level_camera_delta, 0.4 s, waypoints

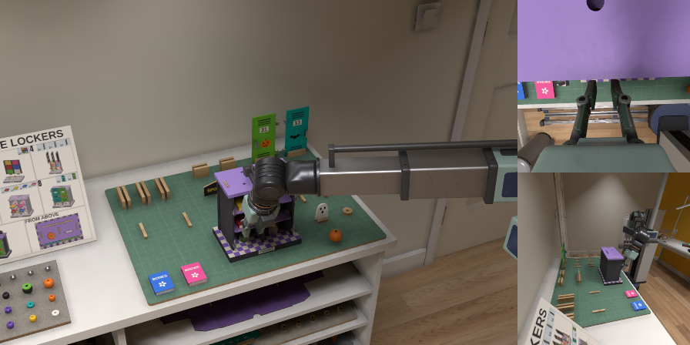R 0 992 1202, -16 91 38, 92 0 39, 24. Base. Camera 1095, 1 57 82, 100 -1 0

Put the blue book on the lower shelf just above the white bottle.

R499495478500500500500
